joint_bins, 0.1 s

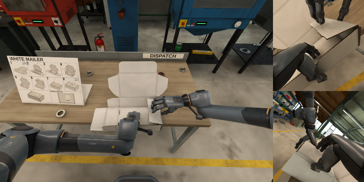R joints 48 70 -92 94 1 49 46, 455 -119 901, 0 58 -81, -1 81 58, 52, tips 17 12 124, 27 80 125, 6 80 124, -16 80 121. L joints 35 40 -86 117 1 -76 94, 414 2 818, -2 -4 -100, -100 8 2, 69, tips 17 -7 124, 28 -93 125, 6 -90 123, -16 -86 121. Torso joints 713. Base. Head 0 50. Camera 124 0 1464, 64 0 -76, 0 -100 0

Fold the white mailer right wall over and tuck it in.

129 128 127 129 127 127 130 127 128 129 127 128 128 128 128 128 128 128 128 128 128 128 128 128 128 128 128 176 128 128 128 128 128 128 128 128 128 128 128 128 128 128 128 128 128 128
